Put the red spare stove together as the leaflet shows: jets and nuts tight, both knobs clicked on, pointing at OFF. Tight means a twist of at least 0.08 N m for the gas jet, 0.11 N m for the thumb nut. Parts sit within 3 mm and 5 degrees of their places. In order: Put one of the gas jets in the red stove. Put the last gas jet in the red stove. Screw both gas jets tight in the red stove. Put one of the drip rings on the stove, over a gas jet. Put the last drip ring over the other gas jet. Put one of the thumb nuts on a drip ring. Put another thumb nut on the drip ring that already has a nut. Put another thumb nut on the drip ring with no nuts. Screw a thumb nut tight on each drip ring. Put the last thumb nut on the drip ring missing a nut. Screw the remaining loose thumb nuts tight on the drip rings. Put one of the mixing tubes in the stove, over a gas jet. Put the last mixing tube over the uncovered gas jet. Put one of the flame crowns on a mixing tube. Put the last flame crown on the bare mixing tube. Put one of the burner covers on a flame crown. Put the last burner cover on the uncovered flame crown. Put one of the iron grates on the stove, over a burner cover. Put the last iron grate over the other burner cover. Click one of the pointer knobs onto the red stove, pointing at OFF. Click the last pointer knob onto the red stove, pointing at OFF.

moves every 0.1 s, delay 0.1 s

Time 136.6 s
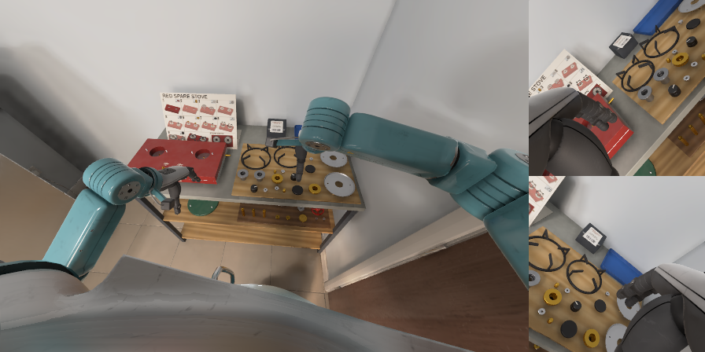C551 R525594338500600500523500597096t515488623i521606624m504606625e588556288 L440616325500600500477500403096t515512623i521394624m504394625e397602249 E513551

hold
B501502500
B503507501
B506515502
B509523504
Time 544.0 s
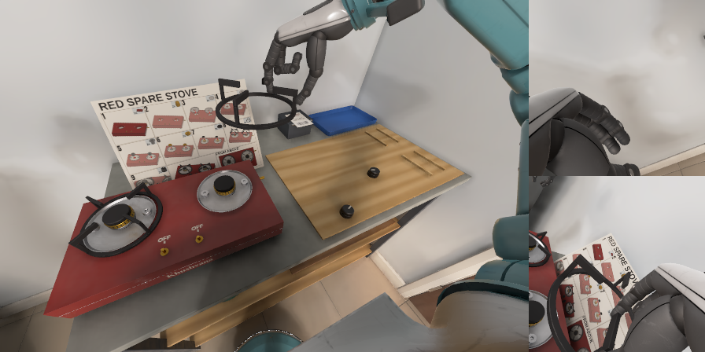C546 R506535336481598508410480539029t515516625i515575625m506545563e602525310 L336569282500600500565500424022t515472624i523435625m507435625e370538195 E477546

R466534478
R471541482500499501500
R476545485
R482544488500499501500
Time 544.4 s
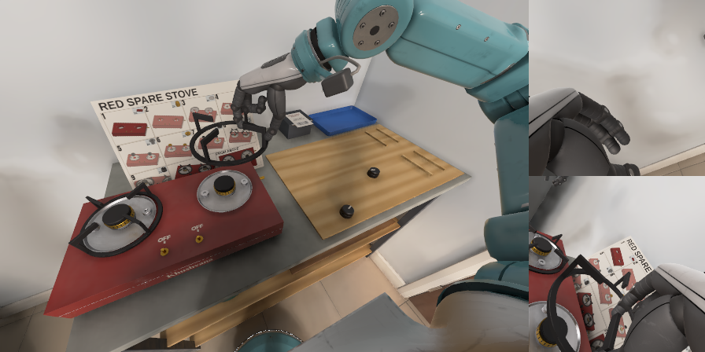C546 R493550328481598508410480538029t515516625i515575625m506545563e595525314 L336569282500600500565500424022t515472624i523435625m507435625e370538195 E477546

R487540490e494512506
R491533493
R494526496
R496518498
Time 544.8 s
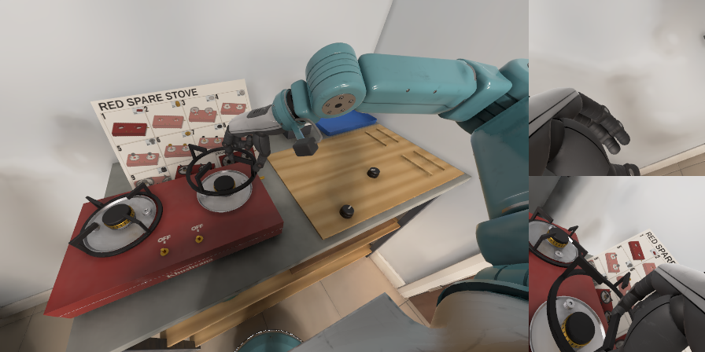C546 R487566324481598508410479537029t515516625i515575625m506545563e591531317 L336569282500600500565500424022t515472624i523435625m507435625e370538195 E477546

R498512498
R499506499
R500503499
R500500500501499501500
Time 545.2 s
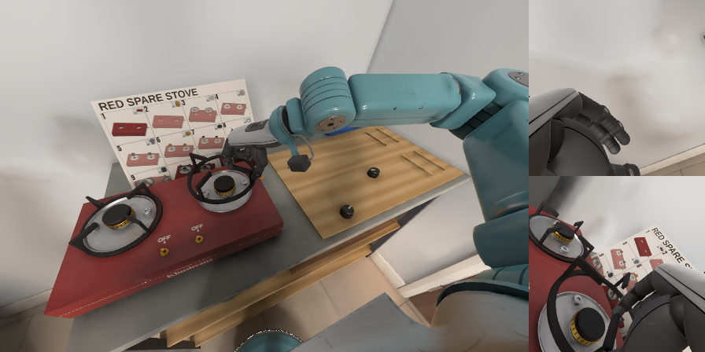C546 R486571324481598508410479537029t515516625i515575625m506545563e590534318 L336569282500600500565500424022t515472624i523435625m507435625e370538195 E477546

hold
hold
hold
R499507500501501500500
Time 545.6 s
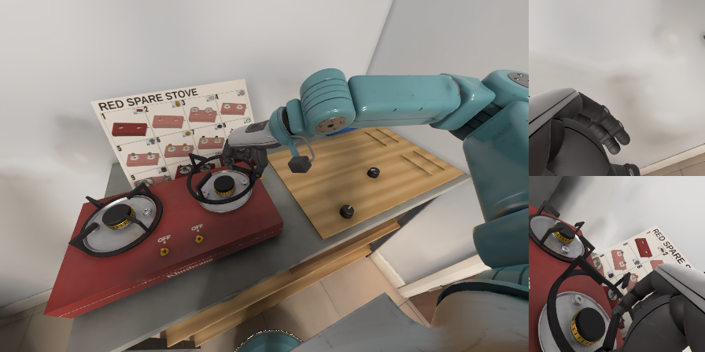C546 R486572324481598508409479536029t515516625i515575625m506545563e591534318 L336569282500600500565500424022t515472624i523435625m507435625e370538195 E477546

R499515500502501500500
R499520500
R500519501501501501500
R500517500
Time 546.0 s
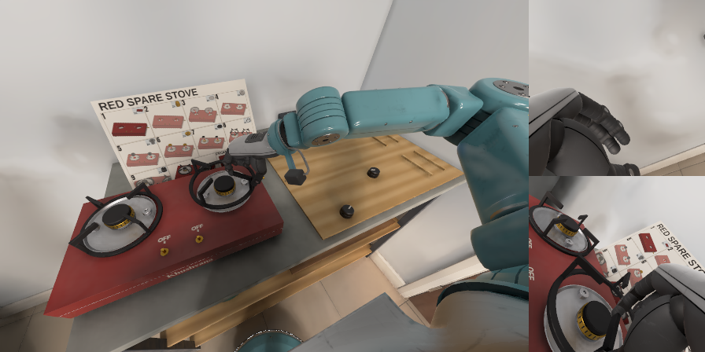C546 R486578324481598510410479537029t515516625i515575625m506545563e590536319 L336569282500600500565500424022t515472624i523435625m507435625e370538195 E477546

R500514499
R500510499
R500507500
R500504500
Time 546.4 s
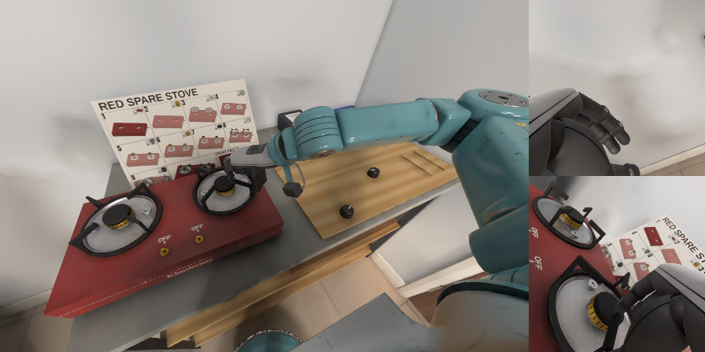C546 R486584324481598510410479538029t515516625i515575625m506545563e590540319 L336569282500600500565500424022t515472624i523435625m507435625e370538195 E477546

R500503500
hold
hold
hold
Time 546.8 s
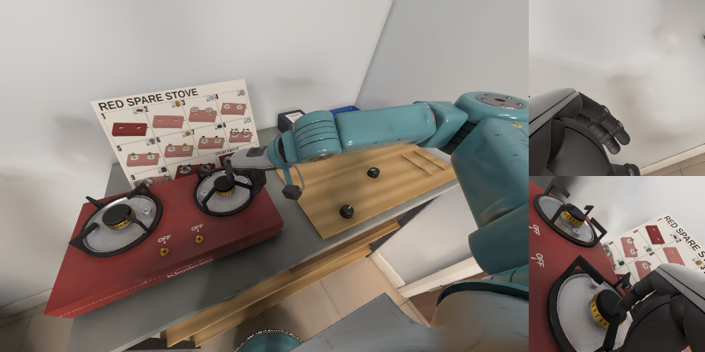C546 R486585324481598510410479538029t515516625i515575625m506545563e590541319 L336569282500600500565500424022t515472624i523435625m507435625e370538195 E477546

R501499500t502522496i502478495
Rt502520496i501481496
R501500500t502518497i501482497
Rt502517497i502483497
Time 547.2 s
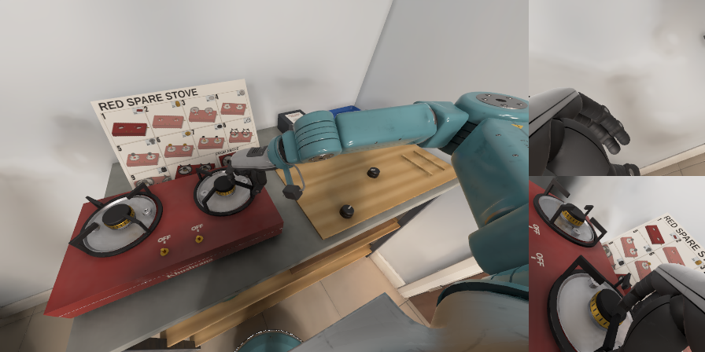C546 R486585324481598510410479538029t515516625i515576625m506545563e590541319 L336569282500600500565500424022t515472624i523435625m507435625e370538195 E477546

R500500500t501516497
Ri502484497
Rt501515498
Ri502485497
hold
R501499499500499500500
R501499499500498500500e500495499
